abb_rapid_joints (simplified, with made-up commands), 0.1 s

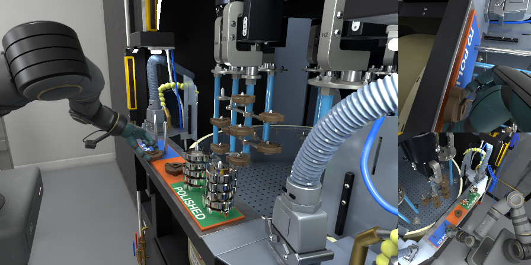R joints 44 65 81 136 -137 72 48, 462 137 890, 51 -49 -71, 69 73 0, 31, tips 12 9 105, 13 68 105, 5 36 59. Torso joints 524. Base. Camera 283 -549 1163, 41 86 -29, 90 -43 1
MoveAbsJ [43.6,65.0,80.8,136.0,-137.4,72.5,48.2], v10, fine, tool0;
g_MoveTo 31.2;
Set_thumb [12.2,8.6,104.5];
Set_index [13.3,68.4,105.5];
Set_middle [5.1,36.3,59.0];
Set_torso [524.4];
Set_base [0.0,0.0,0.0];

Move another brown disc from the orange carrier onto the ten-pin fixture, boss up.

MoveAbsJ [44.9,63.8,83.5,136.2,-134.8,72.2,46.9], v150, fine, tool0;
g_MoveTo 15.7;
Set_thumb [14.2,30.4,101.5];
Set_index [14.9,49.6,102.5];
Set_middle [5.0,36.3,56.7];
